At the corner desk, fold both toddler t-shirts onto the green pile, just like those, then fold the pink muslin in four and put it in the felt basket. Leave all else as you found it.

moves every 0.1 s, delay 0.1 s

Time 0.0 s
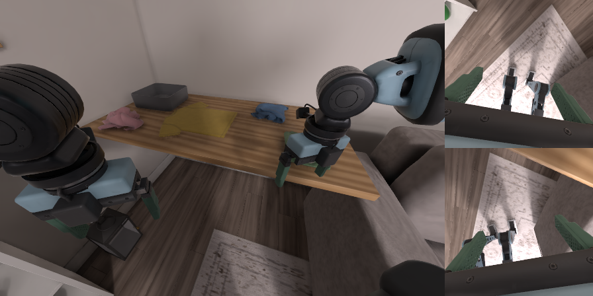C538 R546575314500600500596500528110e611496280 L451568283500600500596500527110e381526252 E484538

hold
B502501499
B506504496
B512508492
B518512487
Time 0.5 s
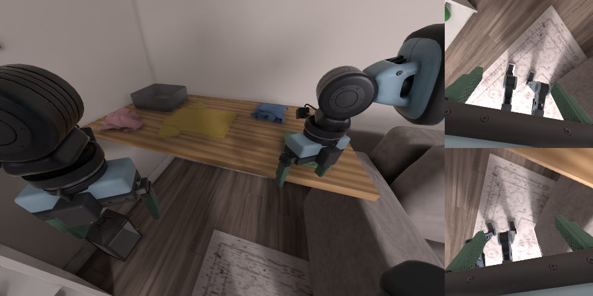C538 R546575314500600500596500528110e610497280 L451568283500600500596500527110e381526253 E484538

B524516483
B529519480
B534522476
B539525473
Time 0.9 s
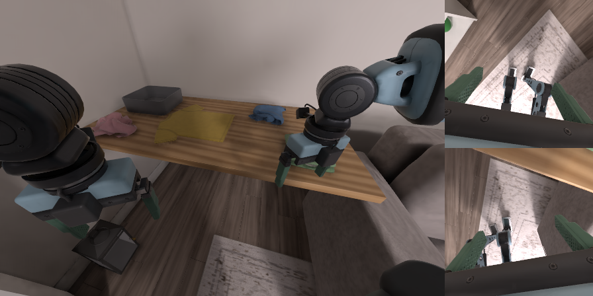C538 R546575314500600500596500528110e611497279 L451568283500600500596500527110e382526250 E484538

B543528470
B547530468
B551532465
B553534463
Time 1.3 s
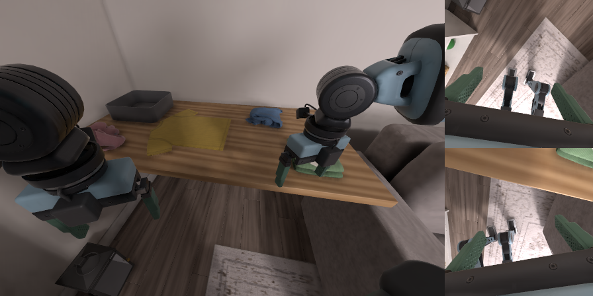C538 R546575314500600500596500528110e612497279 L451568283500600500596500527110e383526249 E484538

B555535462
B556535461
B557535460
B558536460
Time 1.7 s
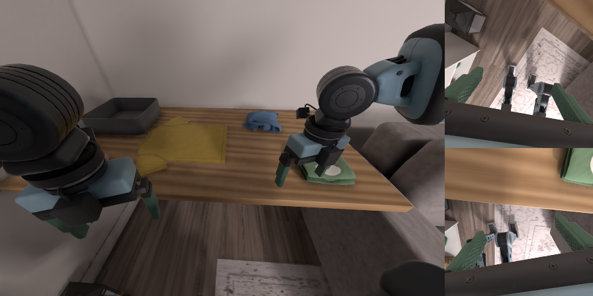C538 R546575314500600500596500528110e612496279 L451568283500600500596500527110e383526248 E484538

B558536460
B556535461
B554534463
B552533464
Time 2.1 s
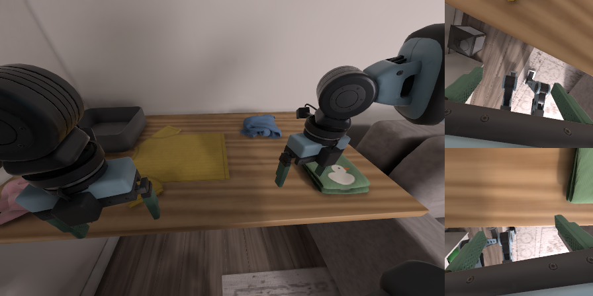C538 R546575314500600500596500528110e612496279 L451568283500600500596500527110e383526248 E484538

B548531466
B545529469
B541526472
B537524475
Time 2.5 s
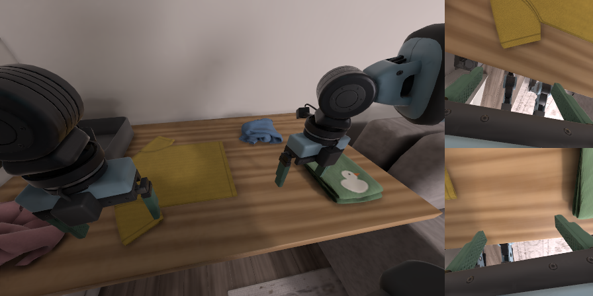C538 R546575314500600500596500528110e612496279 L451568283500600500596500527110e383526249 E484538

B532521477
B526517481
B520513485
B514510490
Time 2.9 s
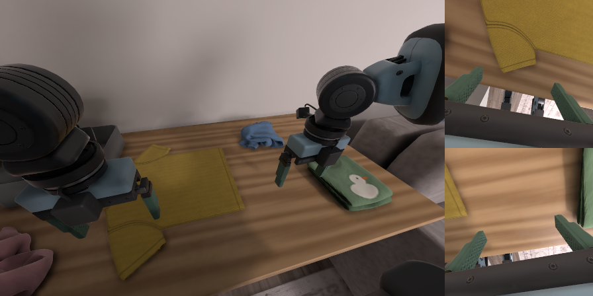C538 R546575314501600499596500528110e611496279 L451568283500600499596500527110e382526251 E484538

B509506494
hold
hold
hold
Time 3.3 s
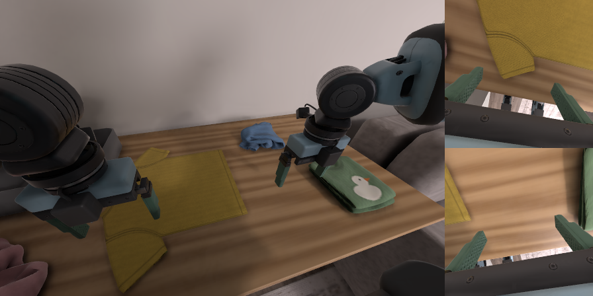C538 R546575314500600499596500528110e611496280 L451568283500600500596500527110e381526252 E484538

hold
hold
hold
hold
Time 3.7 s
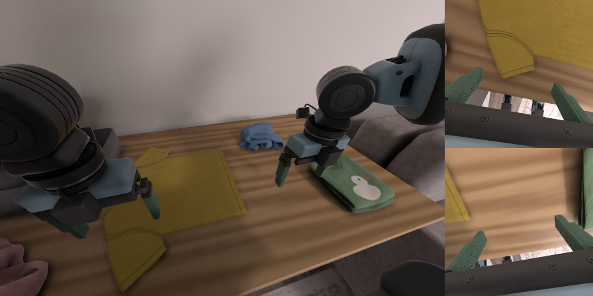C538 R546575314500600500596500528110e610496280 L451568283500600500596500527110e381526252 E484538

hold
R501500500
R503499501
R506498502501501500500
R508497503501502501500
R511496503501502501500e509502492
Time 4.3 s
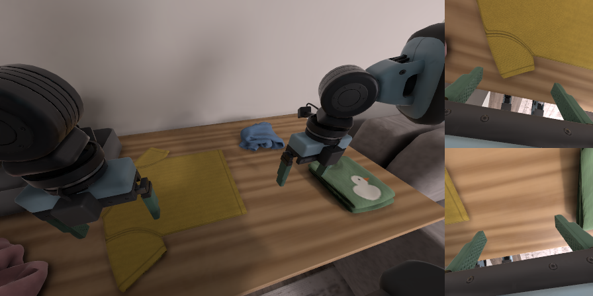C538 R547575315500600500596500527110e612497279 L451568283500600500596500527110e381526252 E484538

R514495504501502501500e511502489
R516494504501502502500e513503487
R518494503501502502500e516506486
R520495503501503502500e517508486
